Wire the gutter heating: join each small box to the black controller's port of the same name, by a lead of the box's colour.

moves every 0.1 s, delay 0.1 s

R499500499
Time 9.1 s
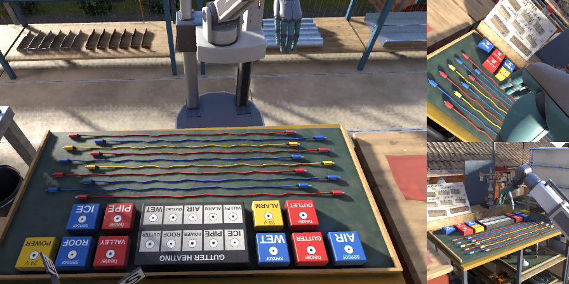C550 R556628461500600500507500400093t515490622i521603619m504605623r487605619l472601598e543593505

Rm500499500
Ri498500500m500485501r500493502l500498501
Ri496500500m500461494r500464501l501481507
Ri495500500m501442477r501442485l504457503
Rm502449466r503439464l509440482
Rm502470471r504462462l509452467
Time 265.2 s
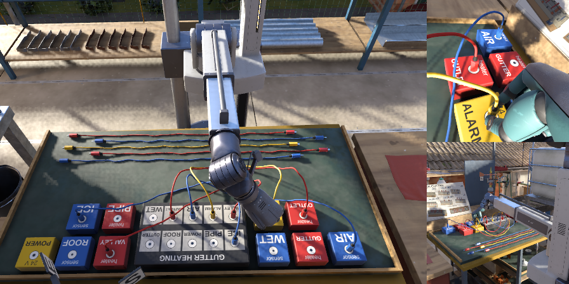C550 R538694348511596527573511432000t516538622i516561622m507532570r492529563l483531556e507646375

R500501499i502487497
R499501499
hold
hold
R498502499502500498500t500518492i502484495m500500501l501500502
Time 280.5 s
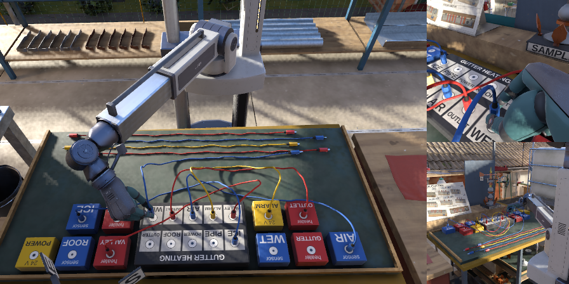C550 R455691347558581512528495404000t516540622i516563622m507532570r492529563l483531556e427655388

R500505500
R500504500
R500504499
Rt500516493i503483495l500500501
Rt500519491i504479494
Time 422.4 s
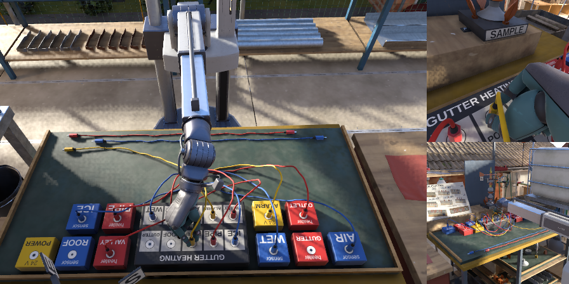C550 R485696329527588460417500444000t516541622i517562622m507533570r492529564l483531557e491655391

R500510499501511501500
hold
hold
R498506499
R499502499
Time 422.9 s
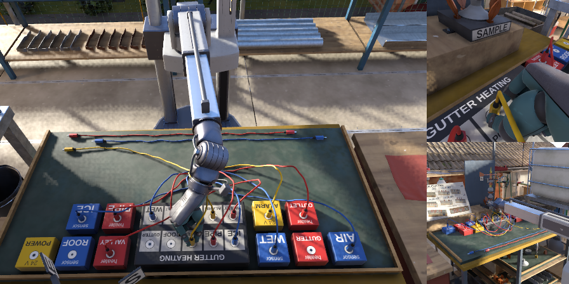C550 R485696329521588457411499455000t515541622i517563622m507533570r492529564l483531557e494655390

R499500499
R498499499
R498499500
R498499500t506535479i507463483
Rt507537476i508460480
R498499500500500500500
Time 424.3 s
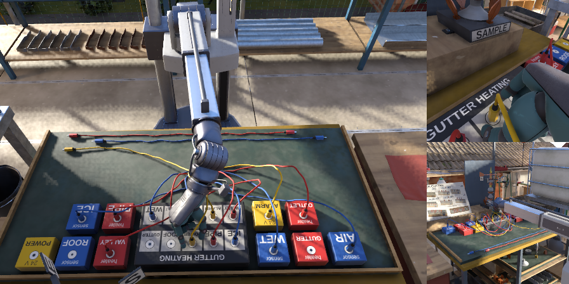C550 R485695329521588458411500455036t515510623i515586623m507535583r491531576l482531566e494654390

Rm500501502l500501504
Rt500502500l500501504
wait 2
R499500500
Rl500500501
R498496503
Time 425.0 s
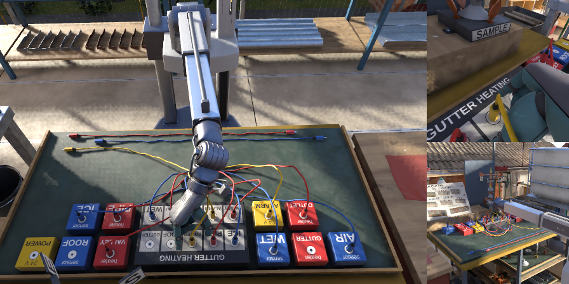C550 R485695329521588458411500455043t515505622i515590622m507536586r491531579l482532570e494654390

R496490507
R494484511
R492480514
R491476516
R491474518
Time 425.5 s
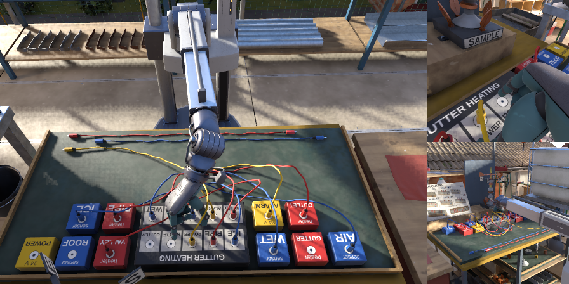C550 R482686335521588458411500455043t515505622i515590622m507536586r491531579l482532570e491646396

R491473518
R490473518
R490474517
R491477516
R493480513
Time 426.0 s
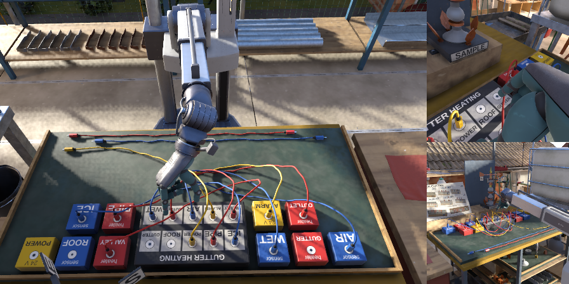C550 R477672345521588458411500455043t515505622i515590622m507536586r491531579l482532570e487634406

R494484511
R496491506
hold
hold
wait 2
R489495506504497502500t500502500i500497501
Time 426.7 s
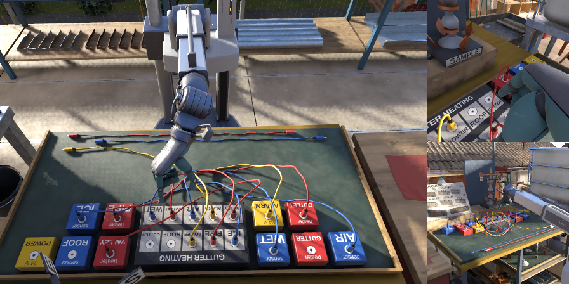C550 R476668348521588458411500455043t515505622i515590622m507536586r491531579l482532570e485630409

R478492512508493504500t500506500i500493501
R467496519511490506500t500509500i500490501
R460503523513487508500t500509500i500489500
R455508527515485510500t500507500i500489500
R451511529516484512500t500505500i500490500
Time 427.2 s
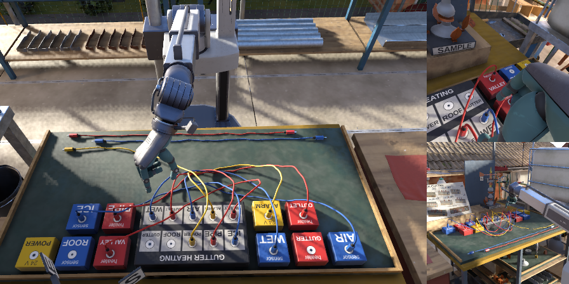C550 R460667358517596478420500440028t515514622i515578623m507537586r491531579l482532570e469626413

R450511530516484513500t500504500i500490500
R450512531515483514500t500506500i500496500
R451512532514483516500t500507500i500495500
R451512532513483517500t500508500
R451512532512483517500t500504500
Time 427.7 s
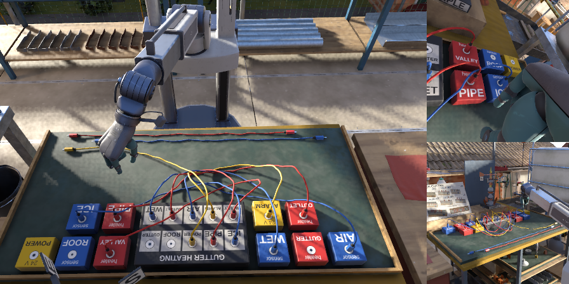C550 R432674376492599507443501418014t515523622i515567623m507537586r491531579l482532570e450629423

R451513533511483518500t500505500
R452513533510483519500t500503499i500496500r500500499
R452513534509483520500t501508498i501491499m500499497r500499496l501500498
R452513534507483520500t500501500i500501500m499500500r500500499l500500501
R452513535506483520500m500500501l500500501
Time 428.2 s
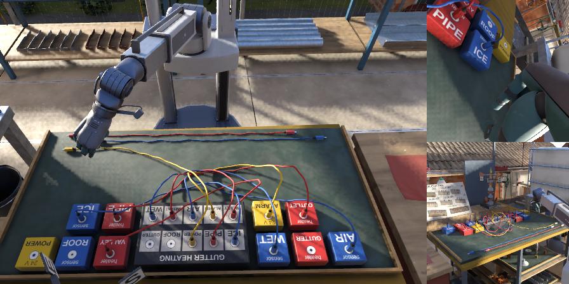C550 R403680395455588516472503404002t516531621i516560622m507536585r491531577l482532569e435640440

R453514535505483520500
R453515534503483520500m500500501
R460516529502486517500
R469517523501489514500
R480518515501493509500
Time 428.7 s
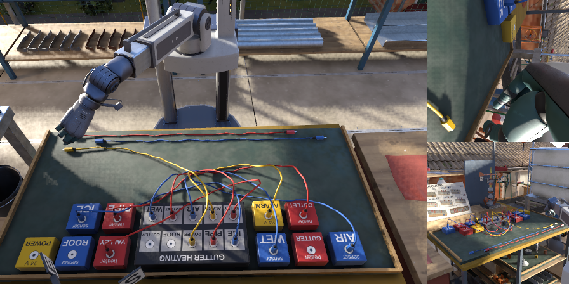C550 R378688412425566502501504400007t515529622i515566623m506536587r491532578l482532570e422654462

R490517508500497504500
R496510502500499502500
hold
hold
hold
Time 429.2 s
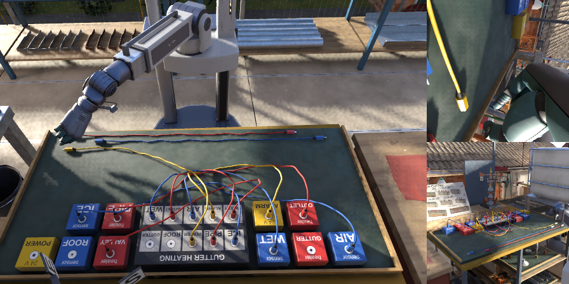C550 R373693415421561498505504400007t515529622i515566623m506536587r491532578l482532570e421659465

hold
hold
R501500498
hold
R500501499
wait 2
R501512500
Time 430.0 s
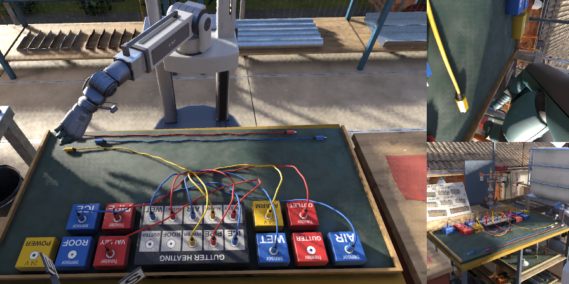C550 R373693415421561498505504400007t515529622i515566623m506536587r491532578l482532570e421659465

R501524500
R501526500499500500500
R500521500
R500515500
R500510500
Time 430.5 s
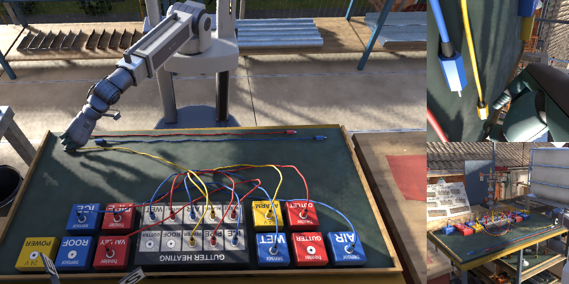C550 R374704415420561498505503400007t515529622i515566623m506536587r491532578l482532570e421669466

R500506499
R500504499
R500503499
R500503499
hold
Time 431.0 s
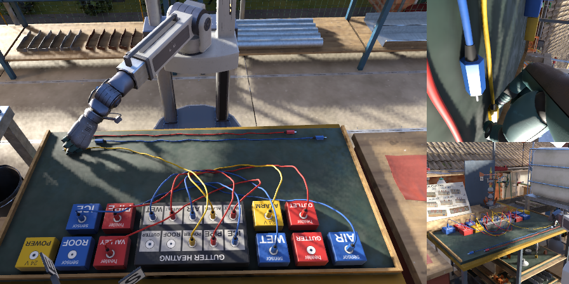C550 R374706415421561498505503400007t514529622i515566623m506536587r491532578l482532570e421670466

hold
Rt501504500i501496499
Rt501506500i501495499
Ri501497500
R500503500t501506500i500499500
Rt501505500i500499500
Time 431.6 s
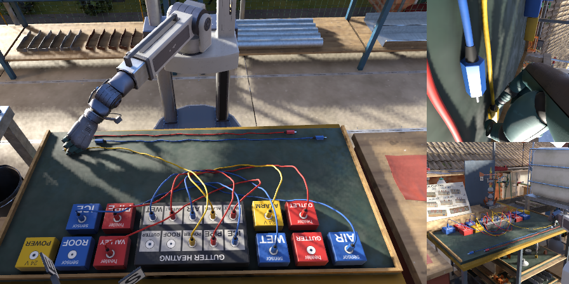C550 R374706415420561497505503400003t514533622i515565623m506536587r491532578l482532570e421671466

Rt501505500i500496500
Rt502506499i501495499
Rt502506499
R500502499501500499500t502506499
Rt501501499i500502500
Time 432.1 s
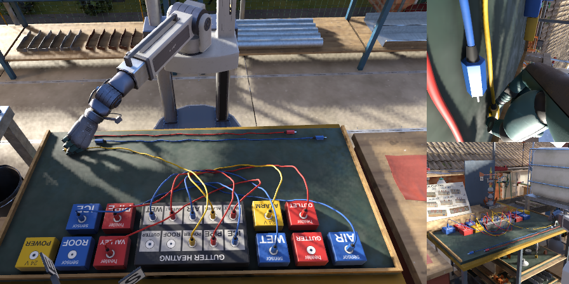C550 R374706415420561497505503400000t514537623i515566623m506536587r491532578l482532570e421670466

Rt503514494i502489498m500499498r500499498l501500499
Rt504526486i504475492m500498496r500499496l501499497
Rt506533480i507464485m500498496l502499496
Rt505531482i507464485m500498496r500499496l502499496
R500503500t504528484m500498496r500499496l502500496
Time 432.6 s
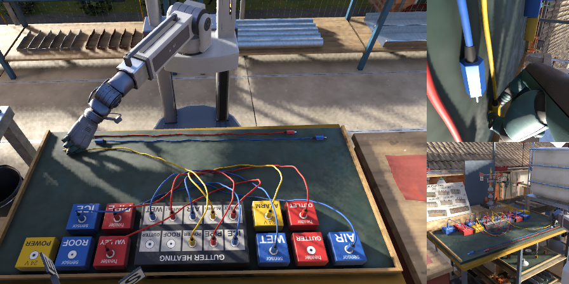C550 R374706415421561497505503400000t515543620i515564622m506536585r492531575l483531567e421670466

Rm501498496r500499496l501499496
Rm501498496r500499496l501499496
Rm500498496r500499496l500499496
R500504501
Rm500499496r500499496
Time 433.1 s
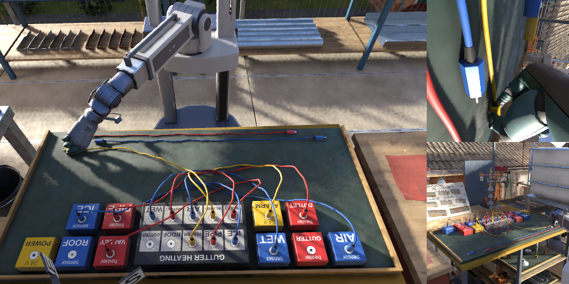C550 R374706415421561497506503400000t515542620i515564622m506535581r492529569l483530559e421671466

Ri506466486m500499496r500499496l501501499
hold
Rm500499496r500500496l500501499
Rm501499496l500501499
hold
R500503500t504528484m500499496r500500497
R500502500
R500501500i507465485m500499496r500501498
R500500500
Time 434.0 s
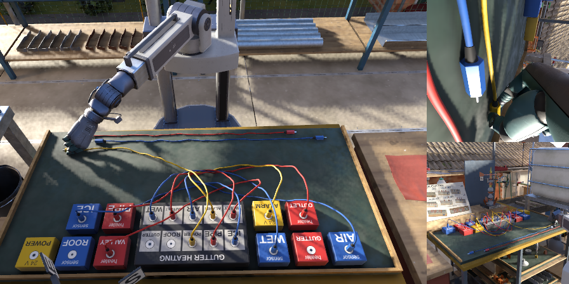C550 R374706415421561497505503400000t515542621i515564622m507534573r492528564l483531556e421670466

R500499500i507465485m500499497
R500497500t503525486i506468487m500499497
R500495499t501518491i504477492r500500498l500500499
R500493499t500510496i502485496
R501490499
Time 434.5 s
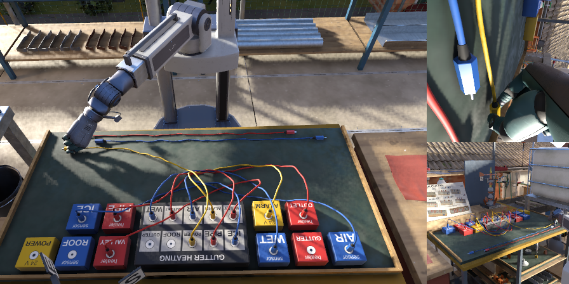C550 R374704415421561498505503400000t514540621i516563622m507533570r492529563l483531555e421668466

R502487500t501512495i502486496l501500501
R502489500
hold
R500499499
hold
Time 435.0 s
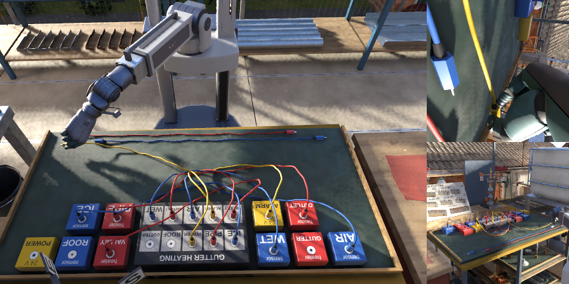C550 R374700416421561498505503400000t514539621i516563622m507532570r493529563l483531556e422665466

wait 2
R506488496500501498500
R511475492500503494500
R513471485500506488500
R511471478500508482500
R510470472499510478500
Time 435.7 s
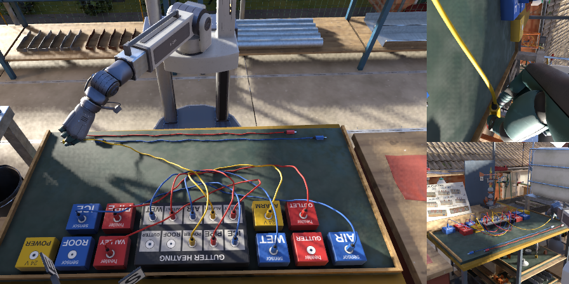C550 R379690411430571503499503400000t514539621i516563622m507532570r493529563l483531556e422651458

R509471469498512476500
R509472469497512475500
R509472470496512475500t502515494i502485496
R508472471495512475500t502514495i502487497
R508474472494512476500t502515494i502485496
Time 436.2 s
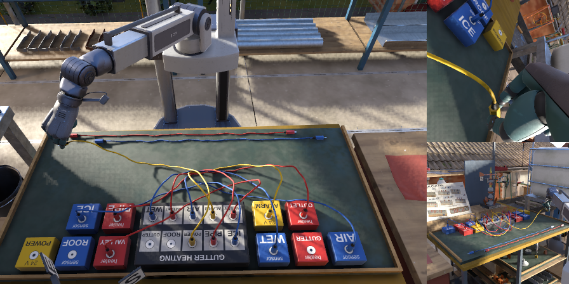C550 R386675396471595510478504402000t514540621i516563622m507532570r493529563l483531556e412629439

R507478475494511479500t503518492i503480494
R505482480494509483500t502513494i502486496
R504487486495506488500
R503491491496504492500
R502496495498502496500
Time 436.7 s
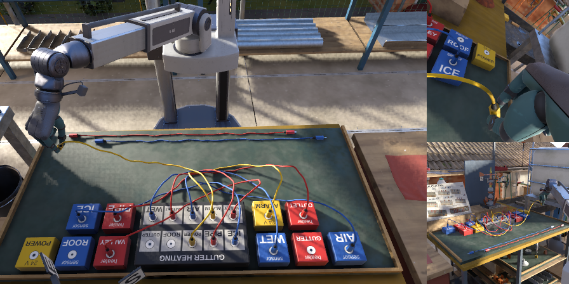C550 R391665385504600503463504407000t514539621i516563622m507532569r493529563l483531556e406620431

hold
R500500499
hold
hold
hold
B506495500
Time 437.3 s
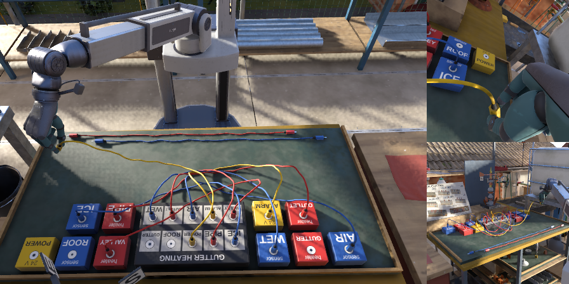C550 R391665384506600502462504407000t514539621i516563622m507532569r493529563l483531556e405620431

B517485500
B528476500
B536469500
B540465500
B542463501
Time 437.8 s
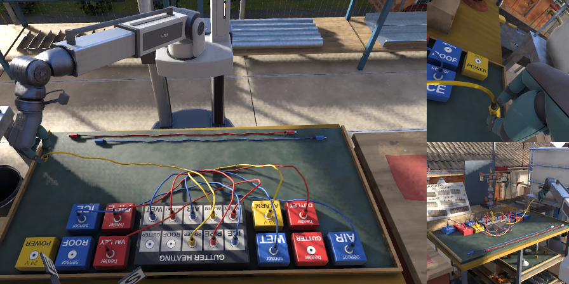C550 R380665370506600502463504407000t514539621i516563622m507532569r493529563l483531556e393620415

B539465501
B534470500
B525479500
B514489500
hold
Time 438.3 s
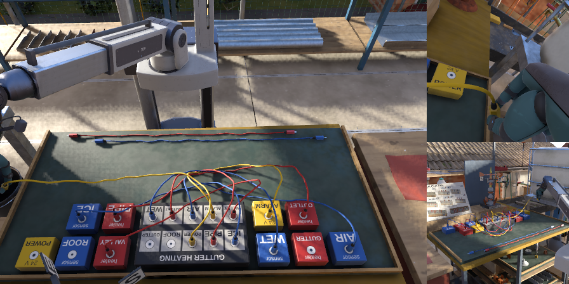C550 R365665350506600502463504407000t514539621i516563622m507532569r493529563l483531556e380620398

hold
hold
hold
hold
hold
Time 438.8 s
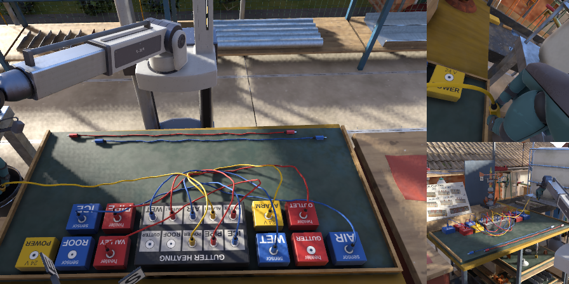C550 R366665351506600502463504407000t514539621i516563622m507532569r493529563l483531556e380620398

hold
hold
R503502493498501495500
R506505485496502490500
R507508479494503487500
R509510475493504484500
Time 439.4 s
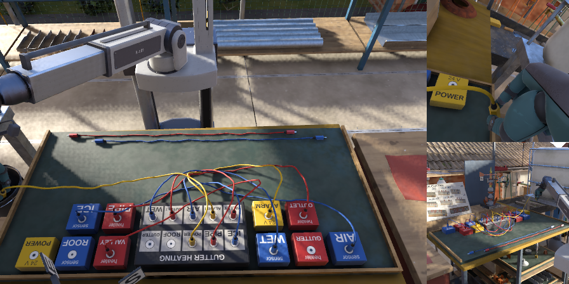C550 R368667345519598496461504408000t514539621i516563622m507532569r493529563l483531556e377623395

R509511470491505481500t503515494i503485496
R508513467490506480500t503518492i503481494
R506518467490506480500t504522490i504477492
R504524469490505481500t504525487i504474490
R502529479492503487500t505528485i505470488
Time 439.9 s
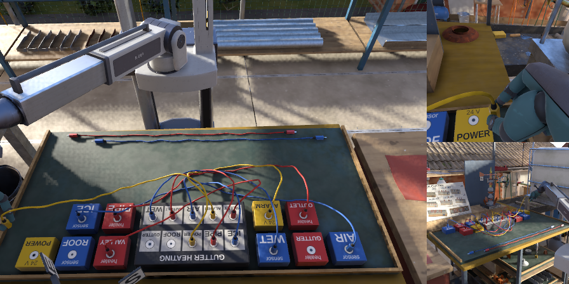C550 R374675327551583478453505412000t514540621i518562622m507532569r493529563l483531556e370638386

R501532490496502494500t506531483i504467485
R500527497498501498500
R500519499499501499500t506528485i505471488
R500510500t504520490i503480493
Rt504513495i502488497
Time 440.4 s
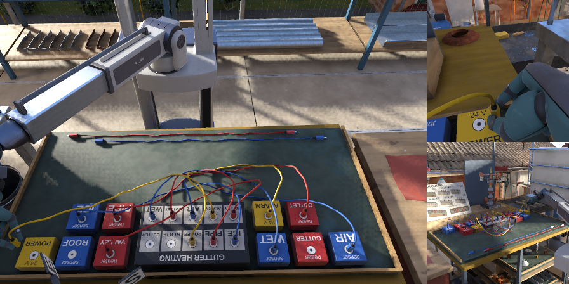C550 R374687325555579473452504413000t514540622i516562622m507532569r493529563l483531556e369650386

hold
Rt503513495r499500499
R502500499i501486496
R508503495501500499500
R515506491501500498500
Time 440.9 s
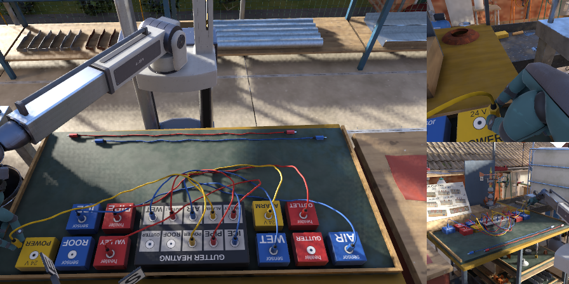C550 R376688324556579473452505413000t515539622i516562622m507532569r492529563l483531556e370651385

R516508491501500498500
R513509493501500498500t502515494
R507509496
R502507499
R500505500
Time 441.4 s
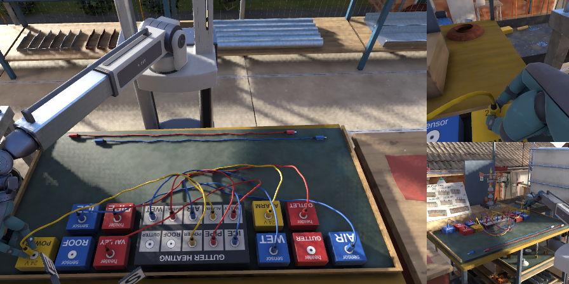C550 R381692321558577474452507413000t515539622i516562622m507532569r492529563l483531556e374654382

R500504500
R500504500
R500503500
R500502499
hold
